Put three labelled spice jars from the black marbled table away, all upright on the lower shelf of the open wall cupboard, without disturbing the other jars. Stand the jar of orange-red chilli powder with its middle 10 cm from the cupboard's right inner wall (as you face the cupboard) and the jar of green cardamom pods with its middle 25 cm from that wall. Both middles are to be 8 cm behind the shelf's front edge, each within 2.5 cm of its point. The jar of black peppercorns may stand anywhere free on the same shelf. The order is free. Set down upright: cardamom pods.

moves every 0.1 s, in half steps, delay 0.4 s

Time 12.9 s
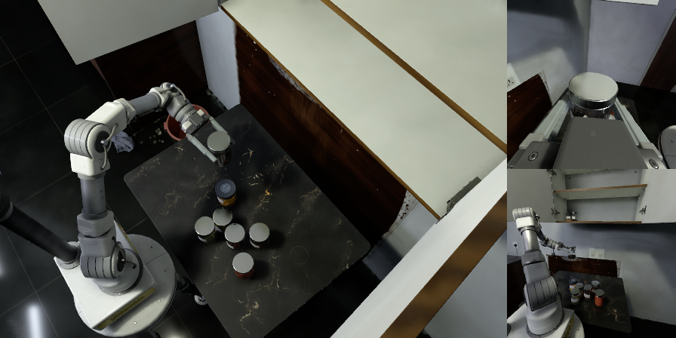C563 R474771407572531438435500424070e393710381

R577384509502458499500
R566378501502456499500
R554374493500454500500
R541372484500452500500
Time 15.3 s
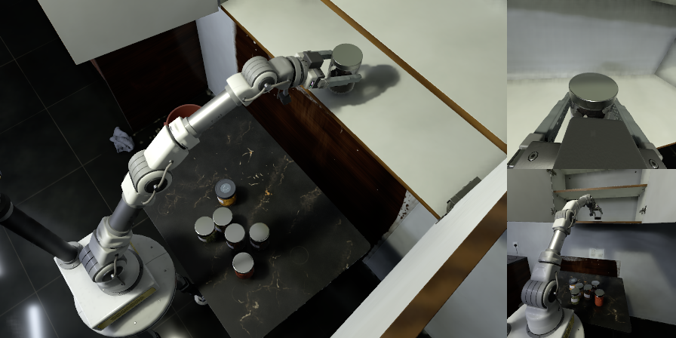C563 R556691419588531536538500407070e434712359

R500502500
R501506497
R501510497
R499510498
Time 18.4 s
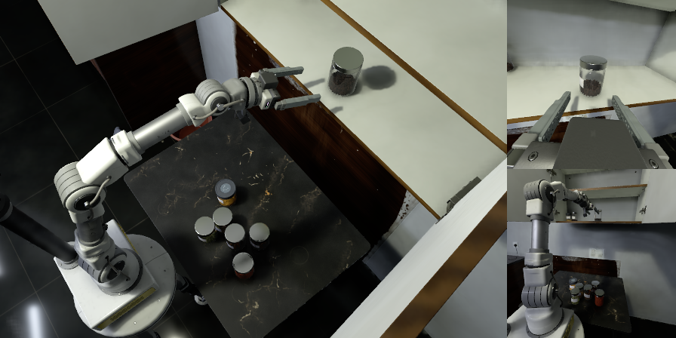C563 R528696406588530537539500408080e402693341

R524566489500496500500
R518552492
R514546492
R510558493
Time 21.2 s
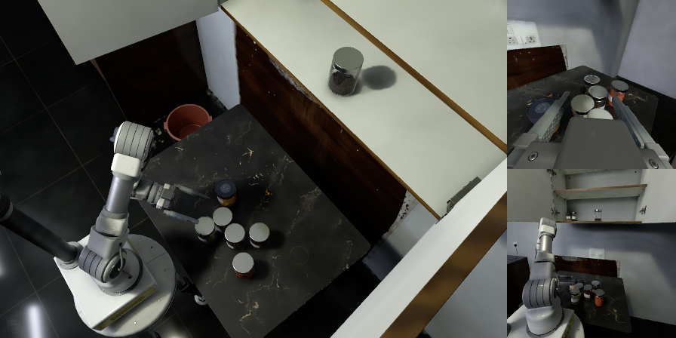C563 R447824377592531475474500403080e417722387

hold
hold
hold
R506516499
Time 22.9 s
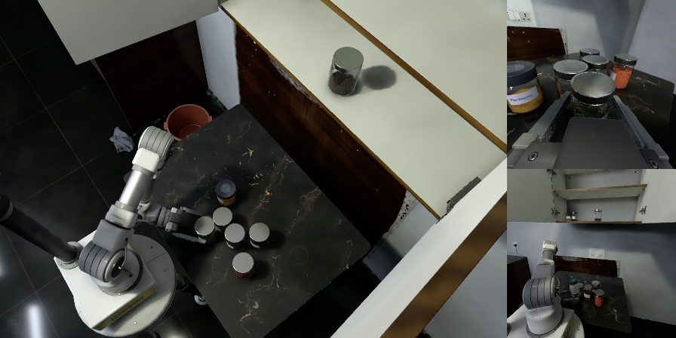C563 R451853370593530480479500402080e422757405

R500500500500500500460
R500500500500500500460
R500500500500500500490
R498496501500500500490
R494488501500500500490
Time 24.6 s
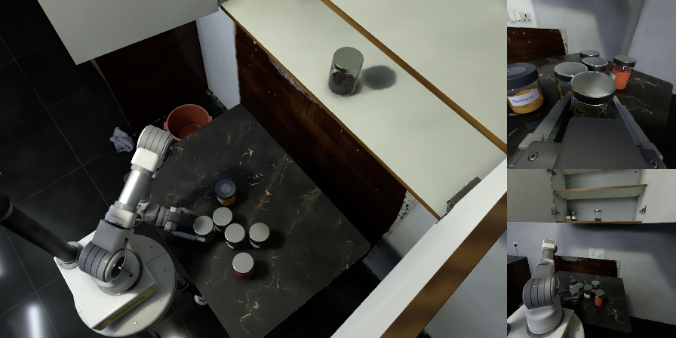C563 R450851370593531480479500402071e421754404

R499446498e499448498
R499452498e500454500
R500452500e498454501
R500452500e498452501
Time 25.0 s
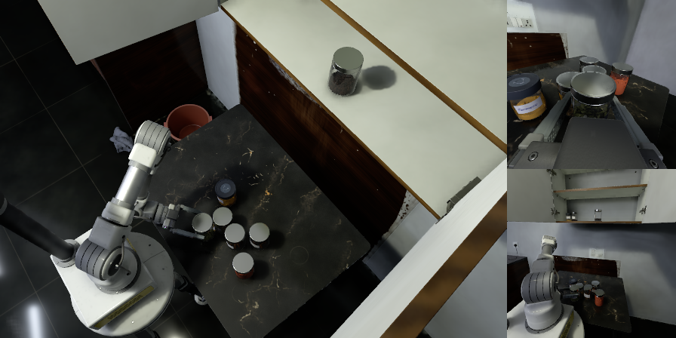C563 R450843370593531480479500402071e421746404

R500454500e500454500
R500458500e500458500
R500458500e500460500
R500460500e499464503
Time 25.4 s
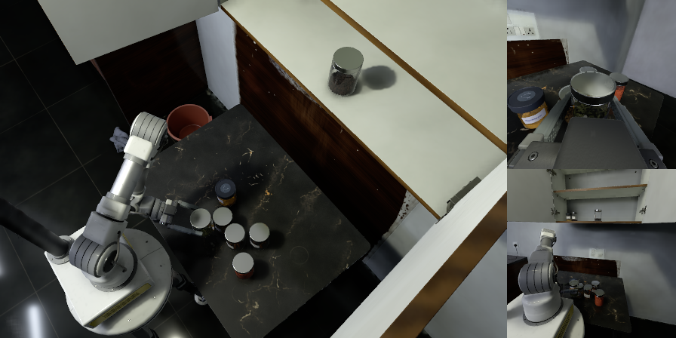C563 R450832370593531480479500402071e421735404

R500468500e500472504
R500484500e500488504
hold
hold
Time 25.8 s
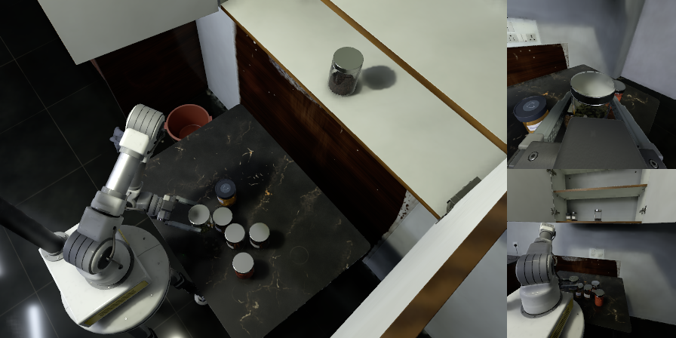C563 R450823370593531480479500402071e421727404

hold
hold
hold
R501482502
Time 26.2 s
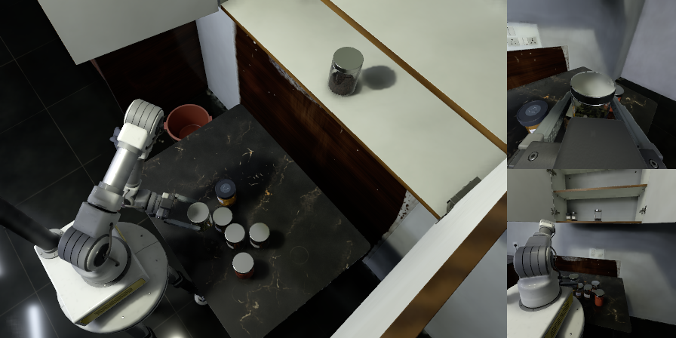C563 R450819370593531480479500402071e421723405

R503460503
R512434508
R524414515
R543396527e503370420
R558386535e500362397
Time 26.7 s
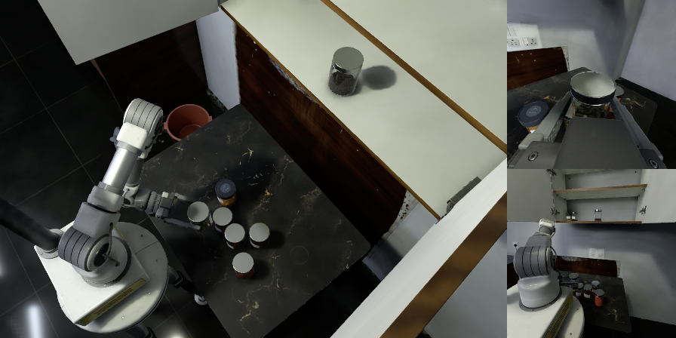C563 R450817370593531480479500402071e421722404

R572386542
R578390551
R584396554
R586400555
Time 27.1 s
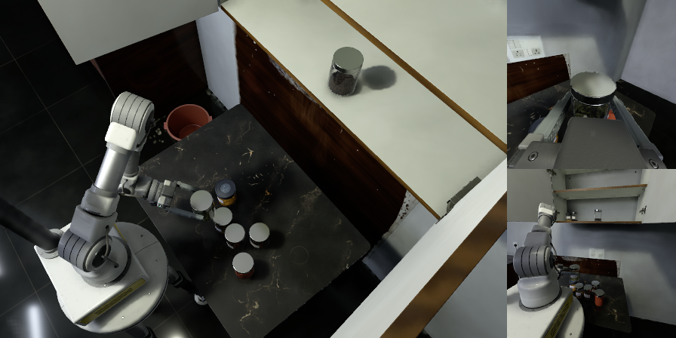C563 R456799374593531480479500402071e421701394

R591404556499498498500
R591404556
R592402553499496498500
R590400545500494500500
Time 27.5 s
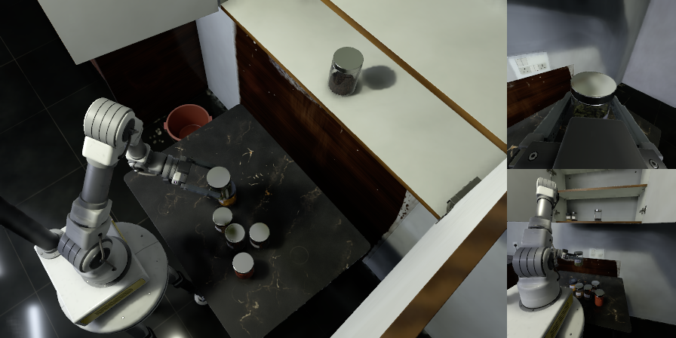C563 R472778384593531480479500402071e418678372

R591394536500492500500
R588392526502490499500
R584388515501488497500
R580384503499486498500
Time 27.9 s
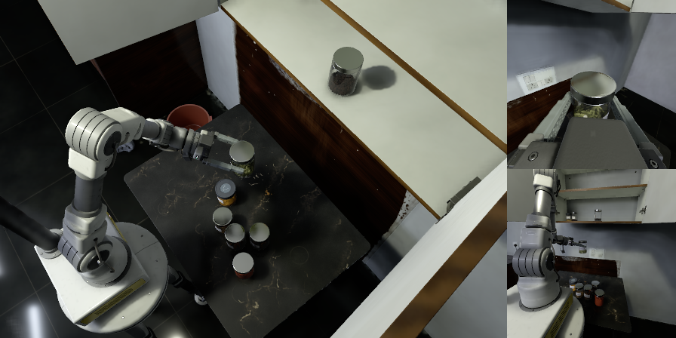C563 R491759394593531481480500402071e415670360

R574380489500482500500
R568382476500480500500
R561382464500476500500
R558382454499476498500
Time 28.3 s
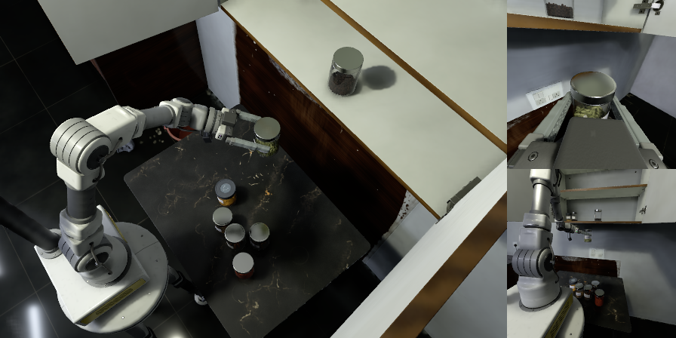C563 R508736399594531488487500401071e412666350

R558384448499474498500
R561394451500476500500
R560412462500480500500
R558428474501484497500
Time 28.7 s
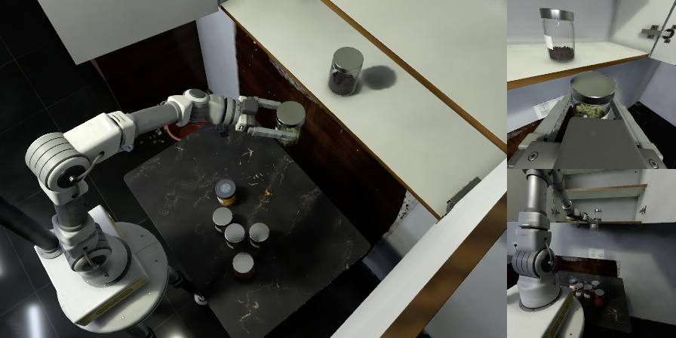C563 R522713393595532502502500400071e405661339

R556446483499486498500
R560456488499488498500
R579468500500490500500
R601478509500492500500
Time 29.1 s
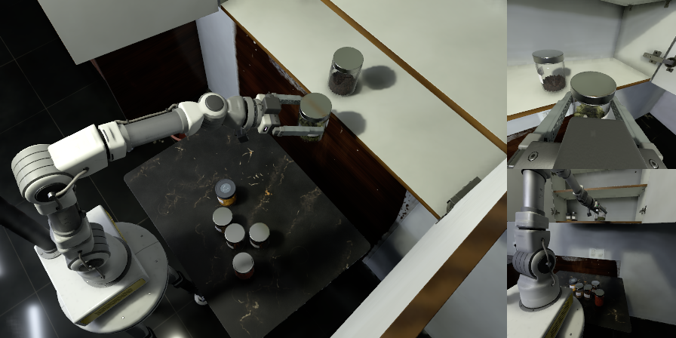C563 R534693384594531516517500401071e400660333

R619496521
R624510527
R605520529
R584520526
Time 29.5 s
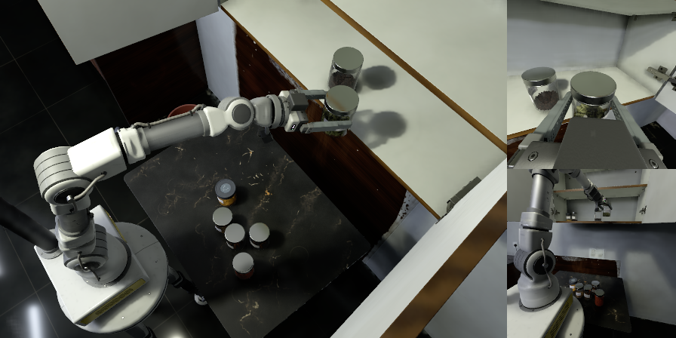C563 R548685382592531523524500403071e409662332

R557518518e564546511
R539516513
R520510506
hold
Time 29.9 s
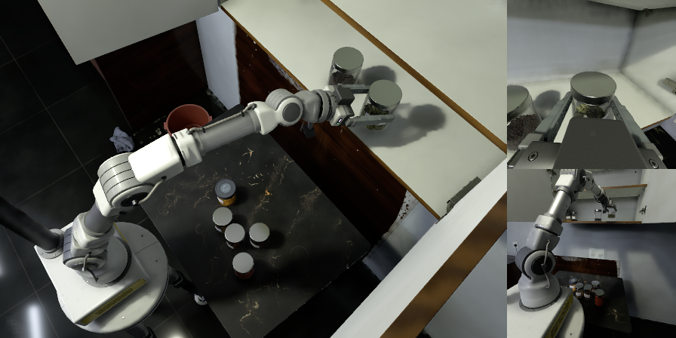C563 R571687387592532524526500403071e434672335

hold
hold
hold
R500502500
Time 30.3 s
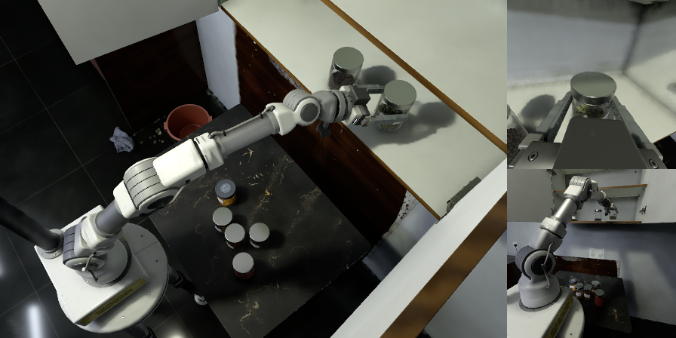C563 R579690389592531524526500403071e444680336

R500506500
R500512500
R500512500
R499510498
R499508498
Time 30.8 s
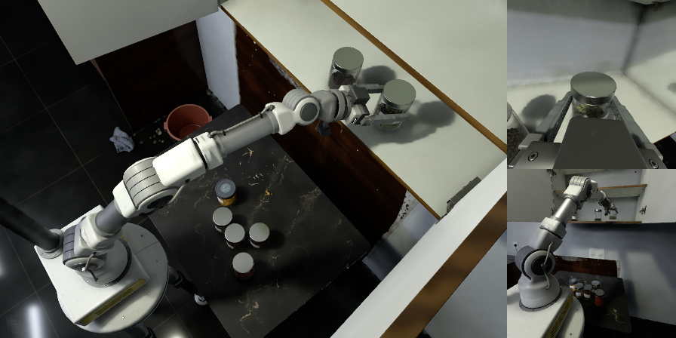C563 R578690389592531524526500403071e443680337

R499508498
R498504501
R498504501
hold
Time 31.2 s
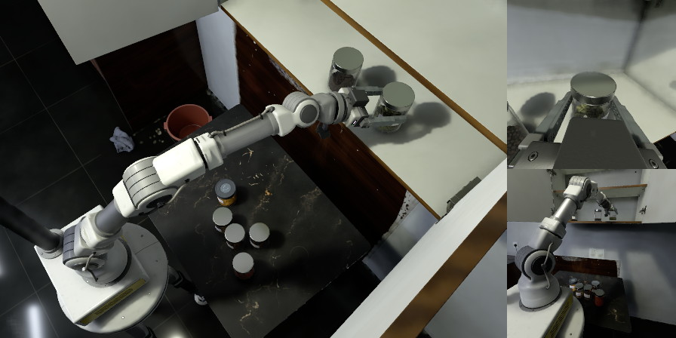C563 R579692389592531524526500403071e443680337

hold
R500504500500500500510
hold
hold
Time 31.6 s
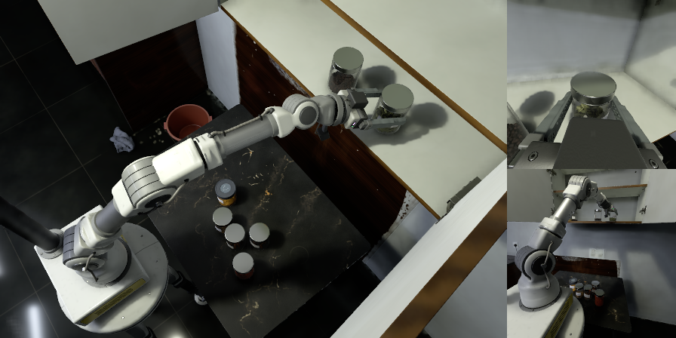C563 R578694389592531524526500403071e443679337

hold
R497498499
R485496496
R467494491
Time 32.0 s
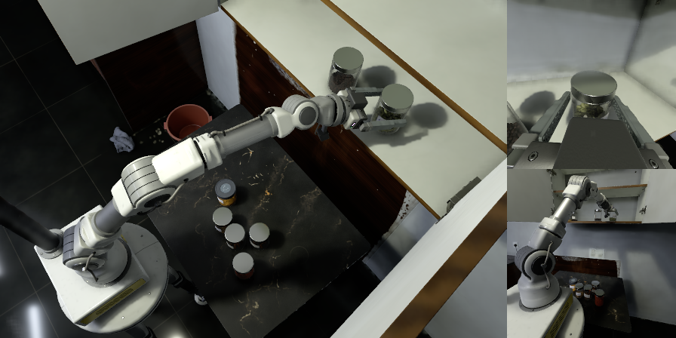C563 R578694389592531524526500403080e443679337

R442490484
R418490480
R395494473
R380502468500498500500
R381524466500490500500
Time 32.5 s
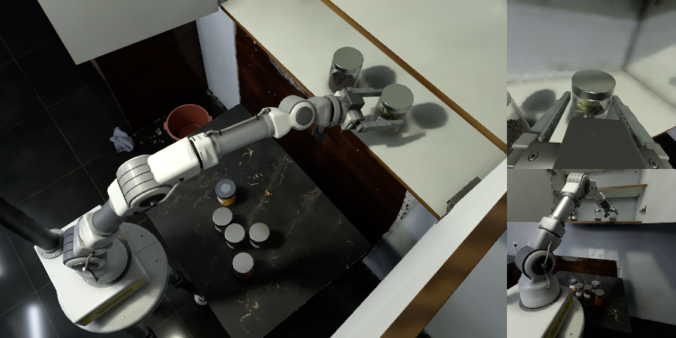C563 R575694388592531524526500403080e439677336

R396548468501480502500
R430562477501476502500e451484465
R460564485498474501500
R478566490498472501500
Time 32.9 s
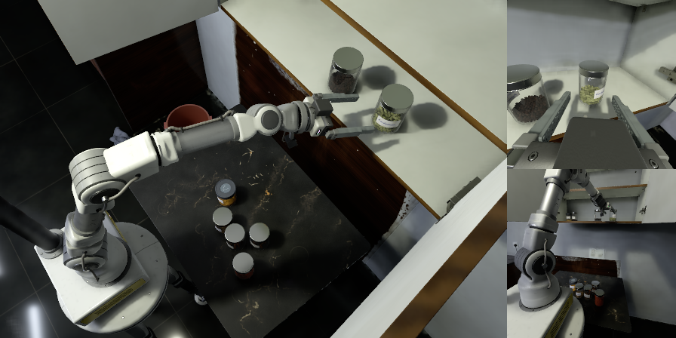C563 R556692383592530525526500403080e419665334

R483586492499462503500
R484606490501454502500
R486622484500448500500
R485622481500444500500
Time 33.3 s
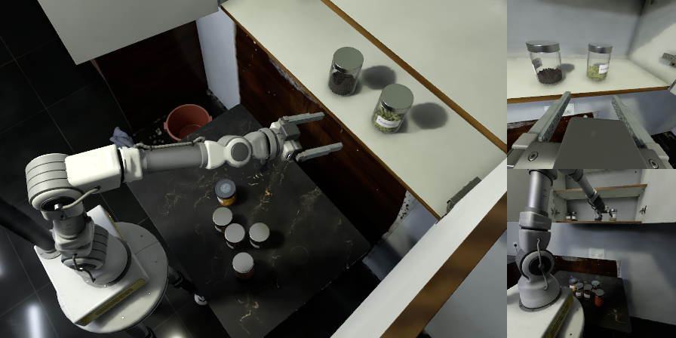C563 R540702378587530538540500408080e406661328

R478618475500444500500
R470616467503446501500
R458618460502446499500e594566440
R452614452500446500500e587572439
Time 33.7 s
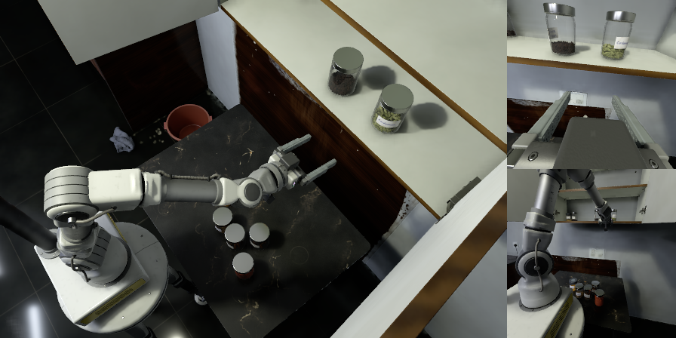C563 R537722376572531562565500424080e416663323

R441612443500448500500
R435608439500450500500
R428604438500452500500
R427598434500454500500
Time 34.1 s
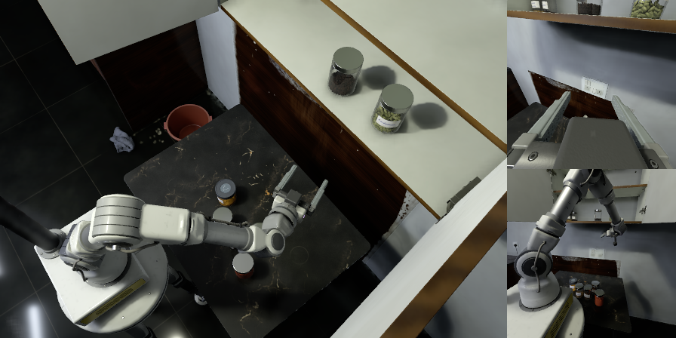C563 R531746369544530585589500454080e436674313

R425596431500456500500
R424598429500458500500
R428600432500460500500
R429602435500464500500
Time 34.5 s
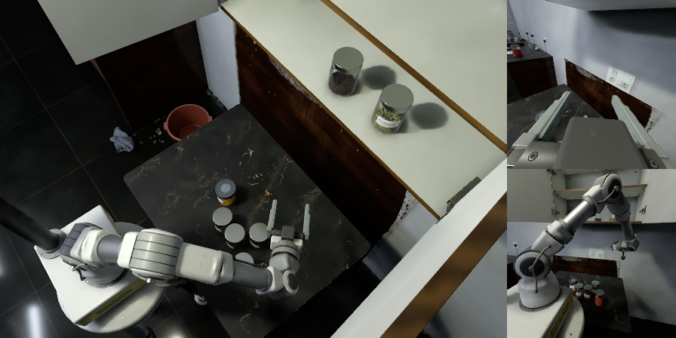C563 R518768357512530595599500488080e450689301

R436608441498466501500
R442614445498468501500
R453618453500474500500e533598490
R461618463500480500500
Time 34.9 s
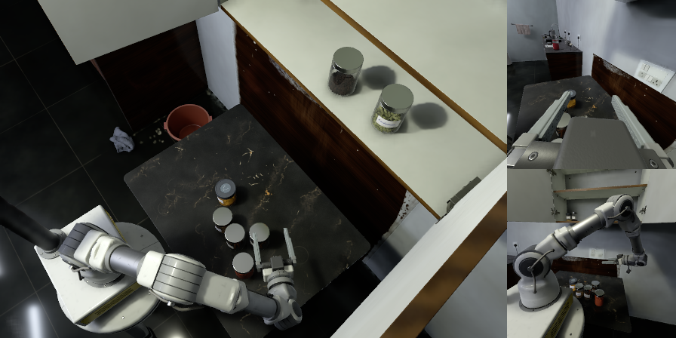C563 R503788343484530594599500517080e458705293

R473606475500486500500
R484590485497490499500
R493562494
R497542499
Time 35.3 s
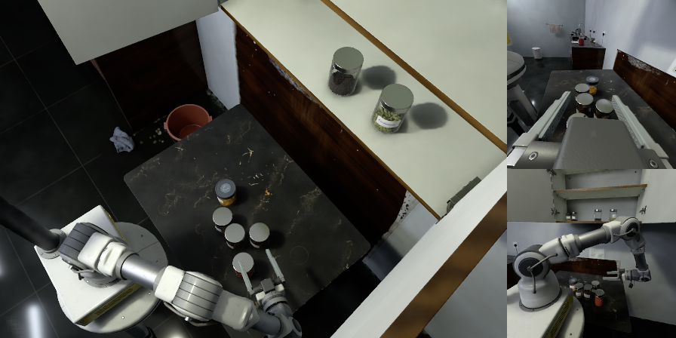C563 R491811332464530588593500538080e465723289

R500522500500500500500
hold
hold
R500498500
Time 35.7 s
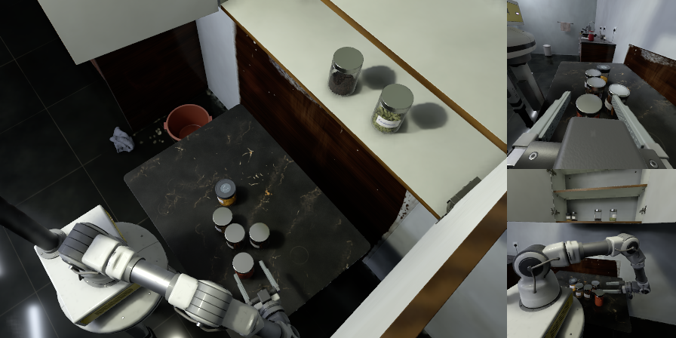C563 R487829328457530585589500545080e468739288

hold
R499506503
R496522506
R491542515
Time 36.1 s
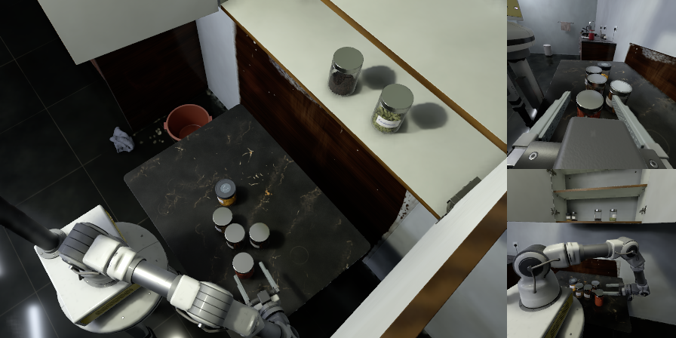C563 R487832328457530585589500545080e468742288

R486564526
R483572534
R482568537
R483554534e506538519
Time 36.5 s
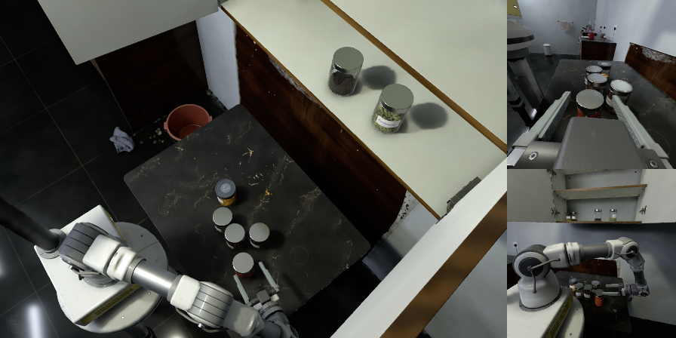C563 R486834329457530585589500545080e468743288

R485540529
R489524520
R494510511
hold
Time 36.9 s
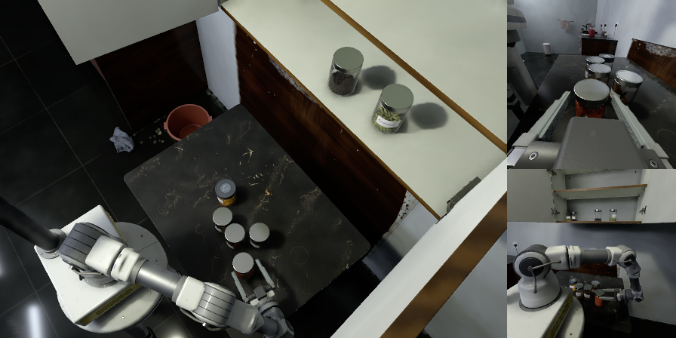C563 R483847335457530585589500545080e469754290

hold
hold
R501500497500500500460
R501500497500500500460
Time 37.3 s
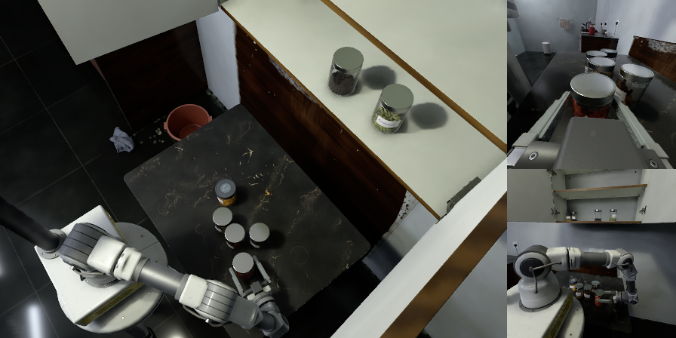C563 R481852339457530585589500545080e470757292

R500500500500500500460
R500500500500500500490
R502492499500500500490
R501478497500500500490
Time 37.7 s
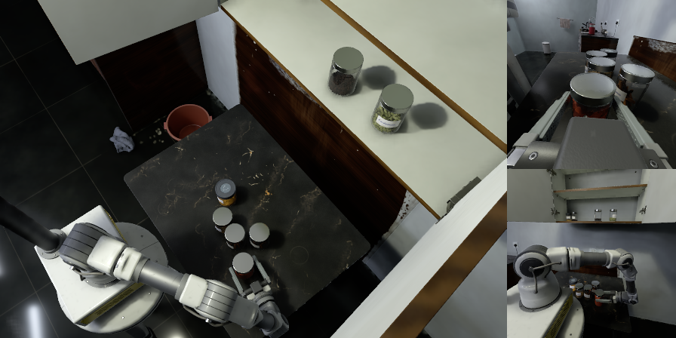C563 R481852339457530585589500545072e470757292

R502454495
R503428492
R505402491
R506378493e491388500
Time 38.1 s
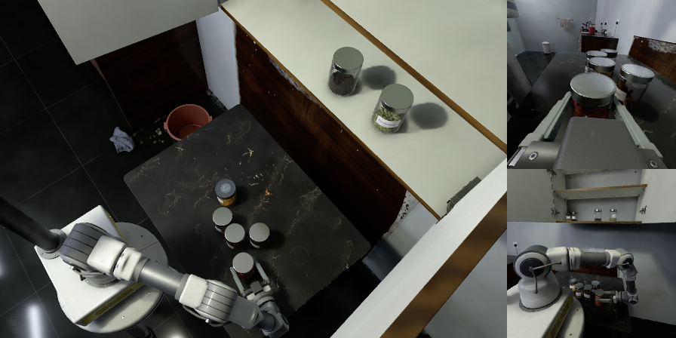C563 R481852339457530585589500545071e470757292

R506368495e485382505
R511364500501502502500e478386505
R522366505501508502500e471394504
R541370517502518499500e466400507
